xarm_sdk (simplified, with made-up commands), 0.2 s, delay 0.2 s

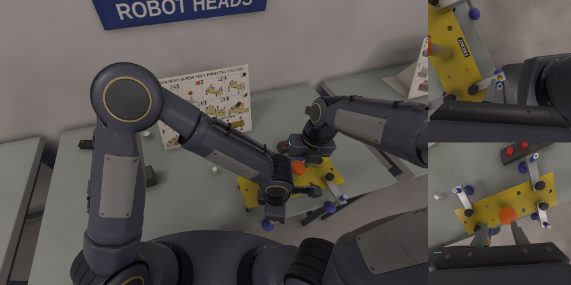R 359 -251 1066, 0 0 -100, 1 -100 0, 50. L 229 -178 1004, -5 -24 -97, -98 20 0, 15. Base. Head 1 54. Camera 46 0 1596, 59 2 -81, 3 -100 0
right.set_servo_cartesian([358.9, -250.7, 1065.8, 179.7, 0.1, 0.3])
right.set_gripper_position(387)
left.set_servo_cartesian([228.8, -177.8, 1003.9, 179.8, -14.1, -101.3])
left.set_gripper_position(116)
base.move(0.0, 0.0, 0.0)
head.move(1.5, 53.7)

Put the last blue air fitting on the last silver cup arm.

right.set_servo_cartesian([358.9, -250.5, 1066.1, 179.7, 0.1, 0.3])
left.set_servo_cartesian([224.8, -185.7, 983.0, 179.9, -14.4, -102.6])
left.set_gripper_position(0)
base.move(0.0, 0.2, 0.0)
